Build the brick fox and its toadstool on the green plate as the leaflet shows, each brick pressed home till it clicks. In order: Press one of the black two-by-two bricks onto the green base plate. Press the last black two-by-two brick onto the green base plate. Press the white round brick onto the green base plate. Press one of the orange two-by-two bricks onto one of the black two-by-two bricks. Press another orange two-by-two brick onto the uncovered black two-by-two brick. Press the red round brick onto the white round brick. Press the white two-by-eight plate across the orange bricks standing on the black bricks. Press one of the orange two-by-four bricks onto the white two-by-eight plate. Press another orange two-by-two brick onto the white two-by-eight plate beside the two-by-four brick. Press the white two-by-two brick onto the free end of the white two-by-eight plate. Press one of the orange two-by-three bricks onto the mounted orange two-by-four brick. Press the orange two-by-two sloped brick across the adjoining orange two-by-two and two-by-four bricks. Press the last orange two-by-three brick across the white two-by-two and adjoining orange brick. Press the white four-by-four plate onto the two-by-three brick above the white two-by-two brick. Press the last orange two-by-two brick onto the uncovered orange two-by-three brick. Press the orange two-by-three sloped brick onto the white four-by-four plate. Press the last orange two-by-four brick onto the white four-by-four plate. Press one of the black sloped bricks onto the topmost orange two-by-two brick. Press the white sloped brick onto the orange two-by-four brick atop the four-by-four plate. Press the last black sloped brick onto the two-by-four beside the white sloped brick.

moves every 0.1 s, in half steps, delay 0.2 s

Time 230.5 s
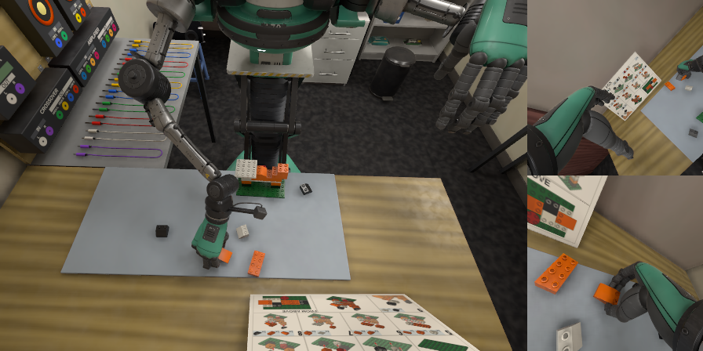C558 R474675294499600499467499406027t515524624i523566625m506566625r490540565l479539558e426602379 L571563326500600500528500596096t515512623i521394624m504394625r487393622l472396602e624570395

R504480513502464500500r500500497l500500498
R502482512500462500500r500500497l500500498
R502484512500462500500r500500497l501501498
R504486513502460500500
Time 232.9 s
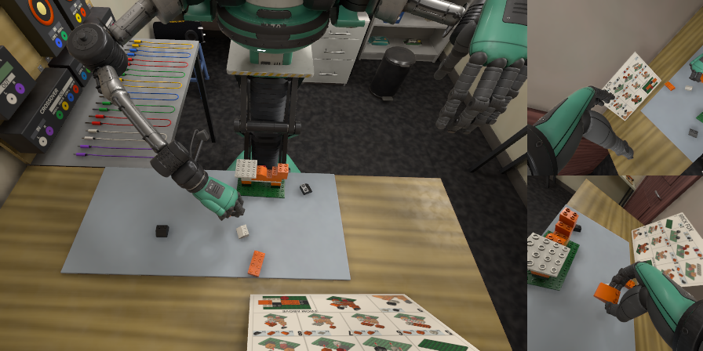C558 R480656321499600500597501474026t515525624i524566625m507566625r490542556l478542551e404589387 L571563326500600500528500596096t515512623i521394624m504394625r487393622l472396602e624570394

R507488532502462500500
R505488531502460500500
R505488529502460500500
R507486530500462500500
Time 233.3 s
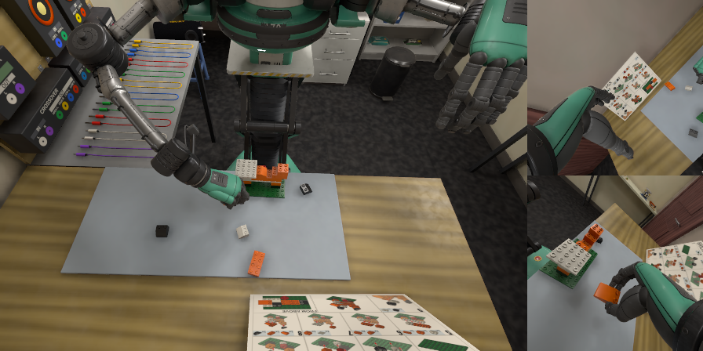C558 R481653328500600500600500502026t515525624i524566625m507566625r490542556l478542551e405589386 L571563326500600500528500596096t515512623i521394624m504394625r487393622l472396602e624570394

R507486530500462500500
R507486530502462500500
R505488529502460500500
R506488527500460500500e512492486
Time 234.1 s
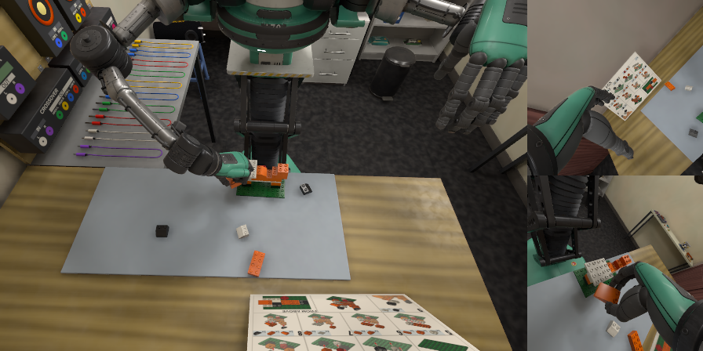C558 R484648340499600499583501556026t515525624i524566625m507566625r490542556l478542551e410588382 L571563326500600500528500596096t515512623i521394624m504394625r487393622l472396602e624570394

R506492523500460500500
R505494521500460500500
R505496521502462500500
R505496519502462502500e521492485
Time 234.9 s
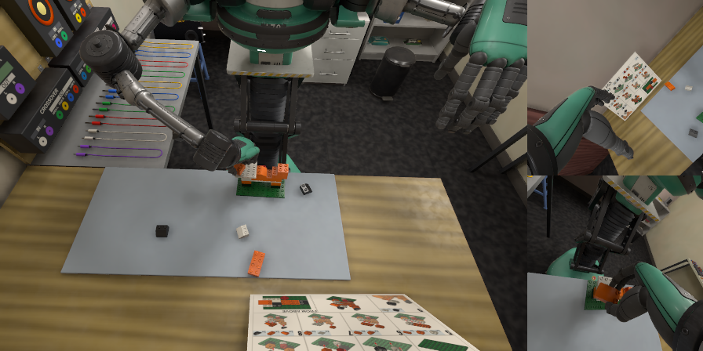C558 R486646349500600500539501592026t515525624i524566625m507566625r490542556l478542551e418587376 L571563326500600500528500596096t515512623i521394624m504394625r487393622l472396602e624570394

R505504519500464500500
R503508517500470500500
R503516517500478502500
R504522515500486502500
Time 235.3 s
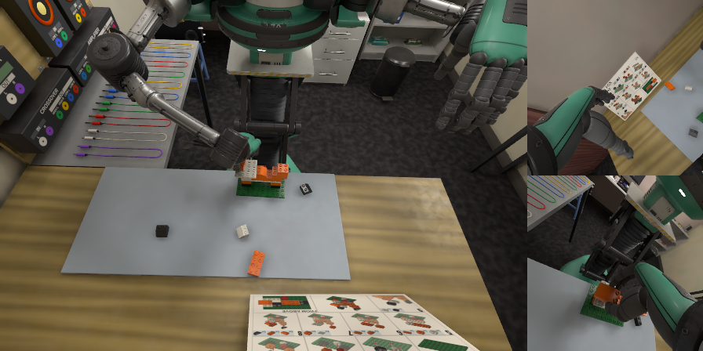C558 R487646352500600500513500599026t515525624i524566625m507566625r490542556l478542551e422587374 L571563326500600500528500596096t515512623i521394624m504394625r487393622l472396602e624570394

R502520511500492500500
R501514504
hold
R500502500
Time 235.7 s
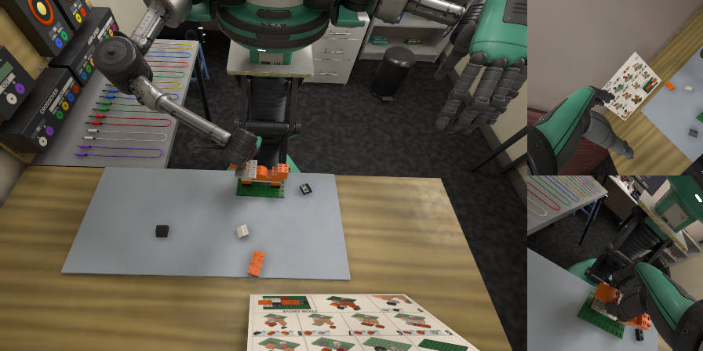C558 R487651355500600500504500600026t515525624i524566625m507566625r490542556l478542551e423589374 L571563326500600500528500596096t515512623i521394624m504394625r487393622l472396602e624570394

hold
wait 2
R496504499500504500500
R494508499
R496508499500504500500
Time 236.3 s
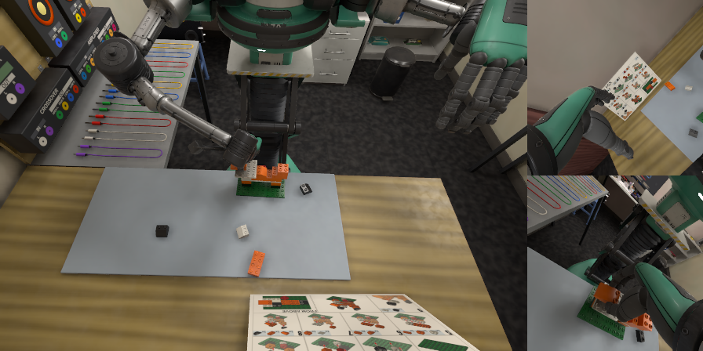C558 R487651355500600500504500600026t515525624i524566625m507566625r490542556l478542551e423589375 L571563326500600500528500596096t515512623i521394624m504394625r487393622l472396602e624570394

R500506500
R502506502
R502506502
Ri498489497m499490497r500501500
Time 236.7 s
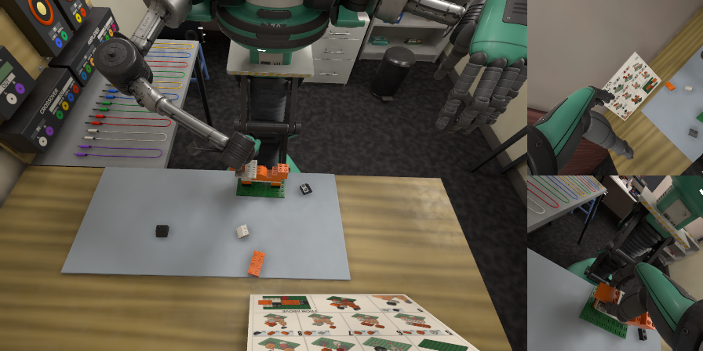C558 R487653355500600500507500600026t515525624i524566625m507566625r490542556l478542551e423590375 L571563326500600500528500596096t515512623i521394624m504394625r487393622l472396602e624570394

hold
hold
R500500502t503528491i499486496m499488496
R502496502500498500500t503529490
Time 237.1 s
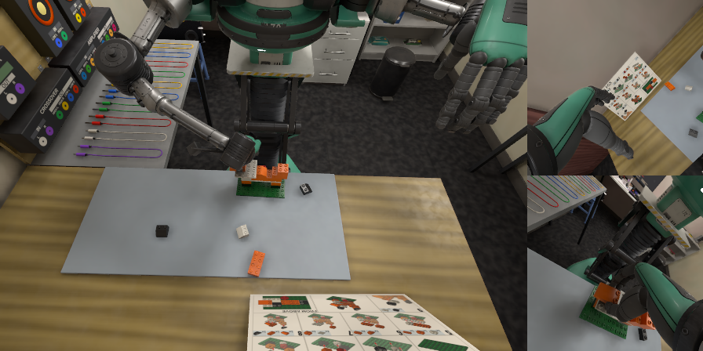C558 R487653355500600500506500600026t515525624i523566625m506566625r490543556l478542551e423590375 L571563326500600500528500596096t515512623i521394624m504394625r487393622l472396602e624570394

R502496502m500487495
R502498502500498500500i498485495
R500502502500498500500
R500504500
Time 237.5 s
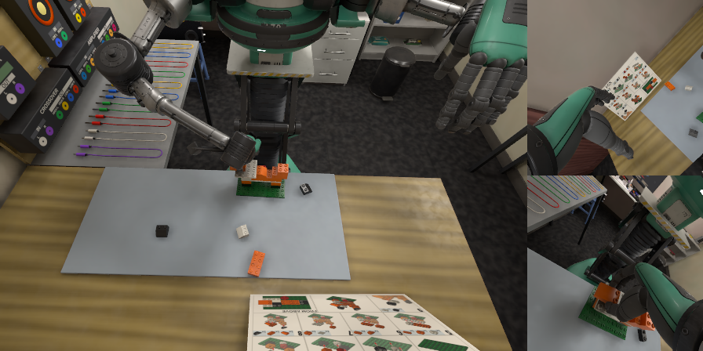C558 R487652355500600500506500600026t515526624i524566625m506566625r490543556l478542551e423590375 L571563326500600500528500596096t515512623i521394624m504394625r487393622l472396602e624570394

R500510500
R500514500
R500518500
R500520500e502500498
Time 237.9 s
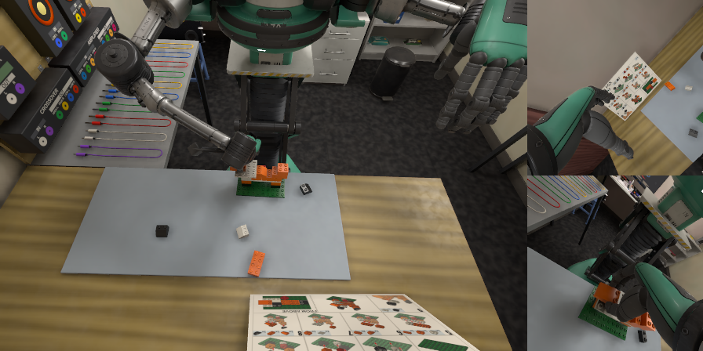C558 R487654355500600500505500600026t515526624i524566625m507566625r490543556l478542551e423591375 L571563326500600500528500596096t515512623i521394624m504394625r487393622l472396602e624570394

hold
hold
hold
R500510500t502522493i499490497m499490496
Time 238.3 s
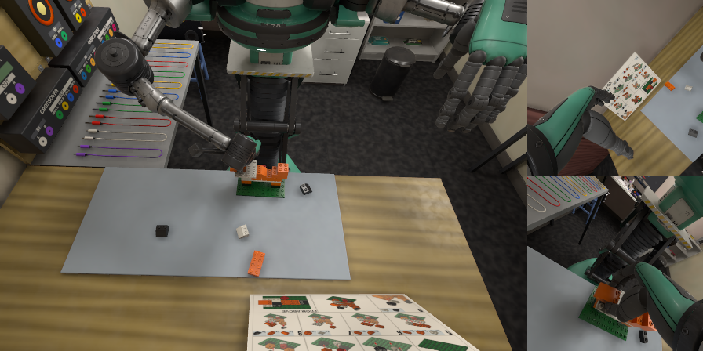C558 R487654355500600500505500600026t515525624i524566625m507566625r490543556l478542551e423590375 L571563327500600500528500596096t515512623i521394624m504394625r487393622l472396602e624570394

R500504500t500508498i499496499m500496499
R500502500t500499500i500501500m500501500
R500500500t500499500i500501500m500501500
R500498500t500498500i500502500m500502500
R500494498t500498500i500502500m500502500
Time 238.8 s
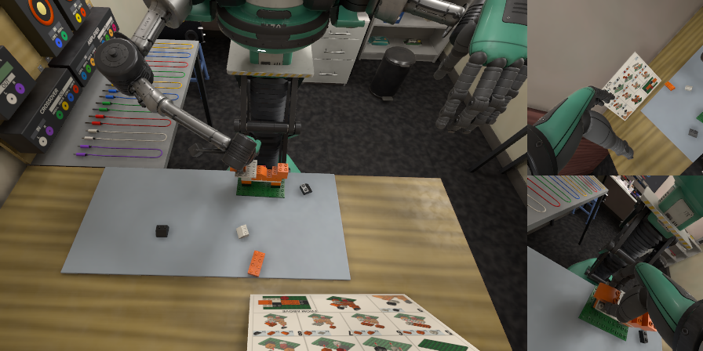C558 R487654355500600500505500600029t515523624i524567625m507567625r490543556l478542551e423590375 L571563326500600500528500596096t515512623i521394624m504394625r487393622l472396602e624570394

R501480494500504500500t500495500i500506500m500506500r500499501l500499501
R502468488500508500500t500491500i500511500m500511500r500498504
R503470484500518500500t500487500i500516500m499515500r500499503l501498505
R503482482500528500500t500484500i500518500m499518500r500499507l500499504
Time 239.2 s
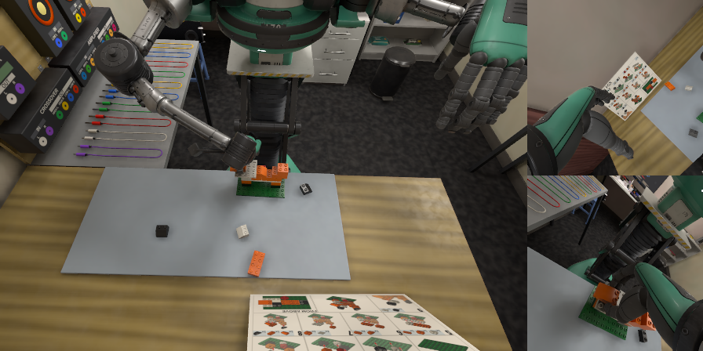C558 R487651354499600500507500600037t515520624i524571625m507571625r490542557l478541551e423589374 L571563326500600500528500596096t515512623i521394624m504394625r487393622l472396602e624570394

R503490482500536498500r500499505l501498504
R503494482500538498500i500507500r500499505l501498503
R503496482500540500500l501499503
R503498482498540500500r500500502e482496509
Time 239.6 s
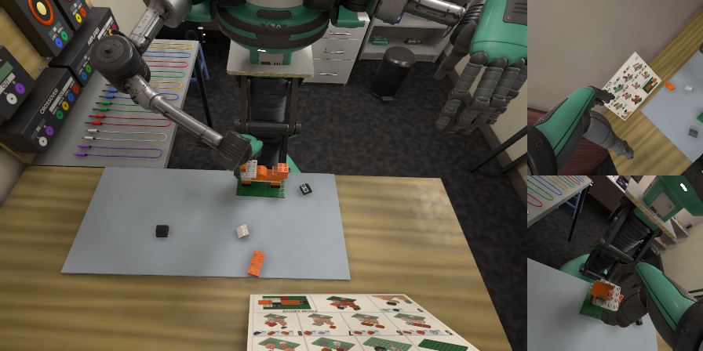C558 R488648350500600501531499595073t515503624i524591625m506591625r490540564l479539557e420589376 L571563326500600500528500596096t515512623i521394624m504394625r487393622l472396602e624570394

R503498482498540500500e480494509
R505498483500540500500l500501501
R503500480500540500500
R504500478498540498500
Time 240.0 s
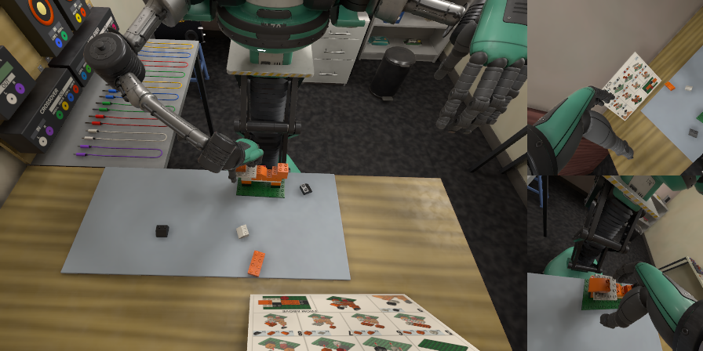C558 R489647347500600500554500584075t515502624i524592625m506591625r490540566l479539558e417588377 L571563326500600500528500596096t515512623i521394624m504394625r487393622l472396602e624570394

R504502478498540498500
R504502478500540500500
R506502475500538500500
R506504473498538500500
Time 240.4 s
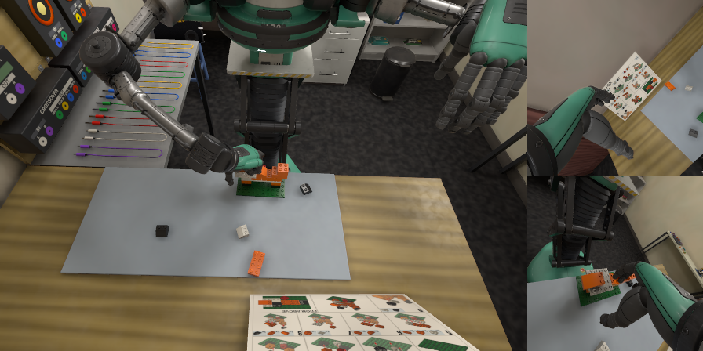C558 R490648342500600500576500565075t515502624i524592625m506591625r490540566l479539559e414589380 L571563326500600500528500596096t515512623i521394624m504394625r487393622l472396602e624570394

R506506473498540500500e489496506
R504506472498540500500
R505506470500540500500
R505506470500540500500
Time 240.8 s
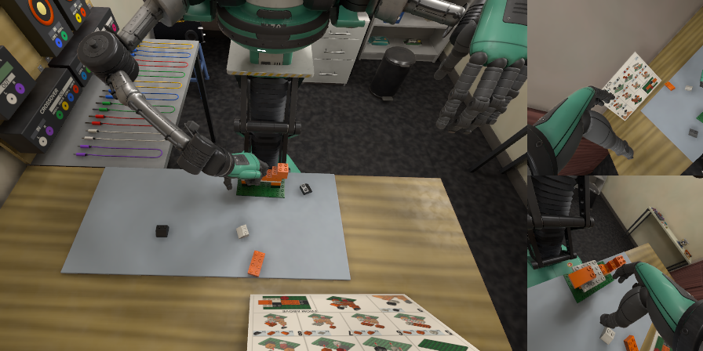C558 R491649337499600500591500541075t515502624i524592625m506591625r490540566l479539559e412589381 L571563326500600500528500596096t515512623i521394624m504394625r487393622l472396602e624570394

R507506469498540500500
R507508469498540498500
R507508469498540498500
R507508469498540500500
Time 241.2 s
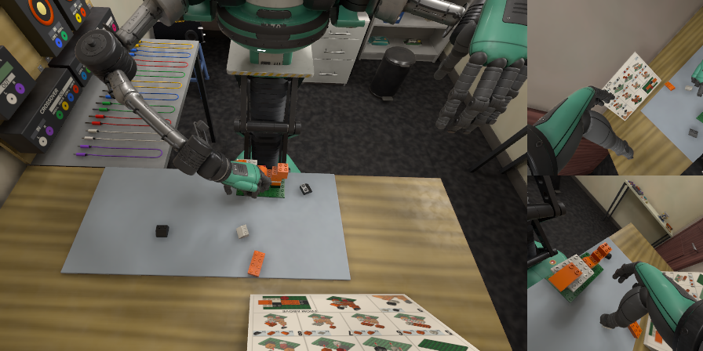C558 R492650330499600500599501512075t515502624i524592625m506591625r490540566l479539559e411590382 L571563326500600500528500596096t515512623i521394624m504394625r487393622l472396602e624570394

R507506469498538500500e501492496
R507506467498538500500
R505506468500540500500
R507508469500540500500
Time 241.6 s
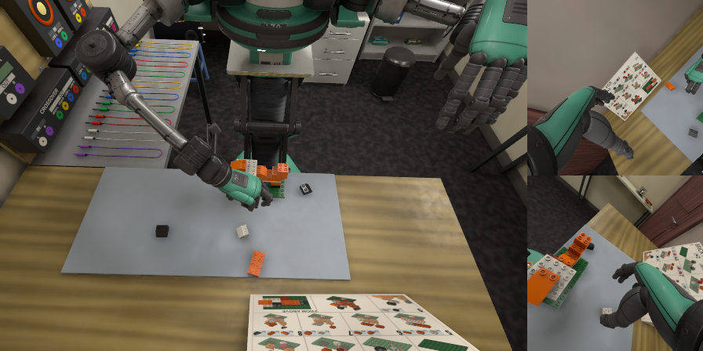C558 R494652323500600500599500484075t515502624i524592625m506591625r490540566l479539559e411589382 L571563326500600500528500596096t515512623i521394624m504394625r487393622l472396602e624570394

R507508469498540500500
R507506469498540500500
R507506469498540500500
R507508469500540500500
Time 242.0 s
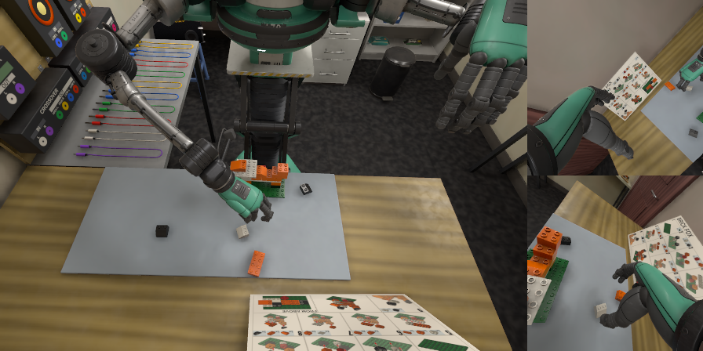C558 R495654316500600500590500456075t515502624i524592625m506591625r490540566l479539559e413589380 L571563326500600500528500596096t515512623i521394624m504394625r487393622l472396602e624570394

R507508469500540500500
R505506468498540500500e518498489
R507508471498540500500
R507506471498542500500
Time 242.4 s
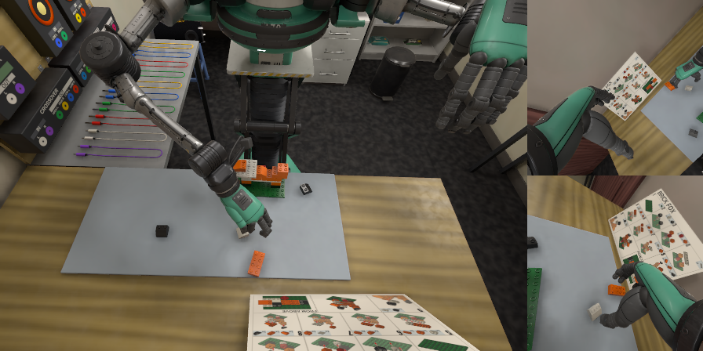C558 R497655310499600500573501432075t515502624i524592625m506591625r490540566l479539559e416589378 L571563326500600500528500596096t515512623i521394624m504394625r487393622l472396602e624570394

R506508473500542500500
R504506474500540500500
R506508477498540500500
R506508477498540500500
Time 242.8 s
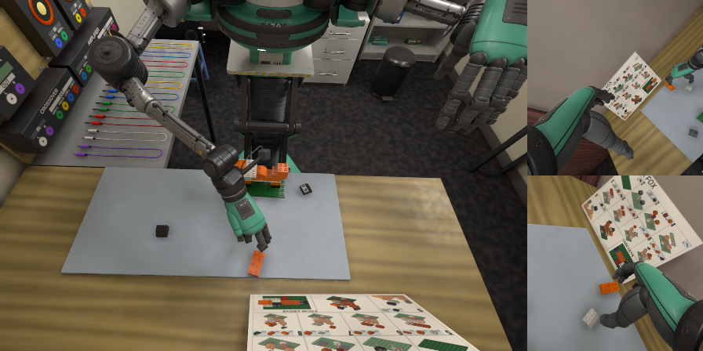C558 R498657304499600500550501414075t515502624i524592625m506591625r490540566l479539559e421591376 L571563326500600500528500596096t515512623i521394624m504394625r487393622l472396602e624570395

R506508477500540500500
R505506479500540500500
R505506481498540500500e536504488
R503506482498540500500
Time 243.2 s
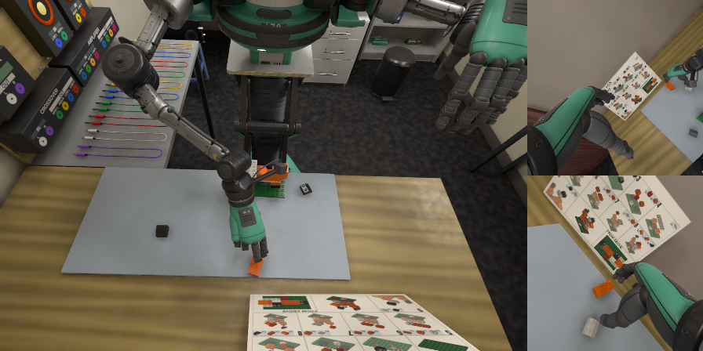C558 R499659298500600500524501403075t515502624i524592625m506591625r490540566l479539559e429594374 L571563326500600500528500596096t515512623i521394624m504394625r487393622l472396602e624570395

R503508482500540500500
R505508483500540500500
R505510483500536500500
R505512483500532500500
